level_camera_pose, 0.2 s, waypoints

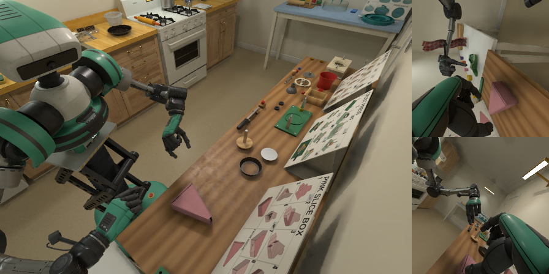R -232 595 287, 32 72 62, 33 -69 64, 50, tips 15 3 125, 15 92 126, 6 44 75, -10 40 66, -22 39 59. L -108 606 506, 48 74 -47, 71 -2 70, 34, tips 15 -13 124, 15 -81 125, 6 -44 74, -9 -40 66, -21 -39 60. Base. Camera 1658, -2 72 69, 100 2 0
R442649322532572562533431564050t500500500i500500500m500500500r500500500l500500500 L473651376548574453571498570034t500500500i500500500m500500500r500500500l500500500 B500500500

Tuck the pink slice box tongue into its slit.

R442649321531572562533430564065t500489499i500509499l500500499 L473652376548574454571498570058t500518500i500483500
